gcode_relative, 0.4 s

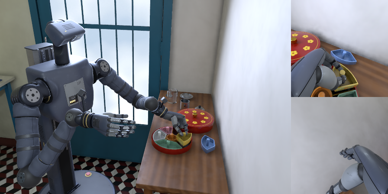R 535 -114 300, 66 74 -12, 74 -62 25, 96, tips 15 -12 123, 21 106 124, 4 106 125, -13 107 122, -28 104 102. L 616 238 81, 65 -32 -69, -45 -89 -1, 4, tips 15 -32 124, 16 -58 126, 7 -45 63, -10 -43 56, -21 -40 52. Camera 1035 -767 786, -49 76 -43, 83 55 1

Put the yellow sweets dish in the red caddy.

T2 G91 G1 X-0.8 Y-0.2 Z-13.5 A-0.3 B-0.3 C0.0 S0.0
